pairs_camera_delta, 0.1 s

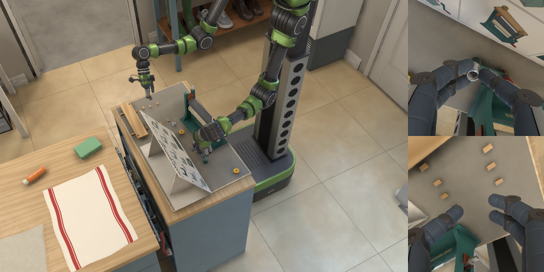R -280 -218 2144, 11 57 81, -5 -82 58, 31, tips 0 -25 145, 12 24 146, -12 24 146. L -9 82 1961, 2 62 79, -76 -50 41, 7, tips 0 12 145, 12 -11 147, -12 -14 147. Base. Camera 2571, -2 -62 -79

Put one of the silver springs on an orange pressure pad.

R: position x=+0 y=+0 z=+0 grip=+1 thumb thumb_x=+0 thumb_y=+0 thumb_z=+0 index index_x=+0 index_y=+0 index_z=+0 middle middle_x=+0 middle_y=-1 middle_z=+0 | L: position x=-16 y=-70 z=+5 rotation rx=+0.2 ry=+2.3 rz=+2.0 grip=-7 thumb thumb_x=+0 thumb_y=-5 thumb_z=-2 index index_x=+0 index_y=+4 index_z=-1 middle middle_x=+0 middle_y=+3 middle_z=-1 | base forward=+0 left=+0 turn_left=+0.0
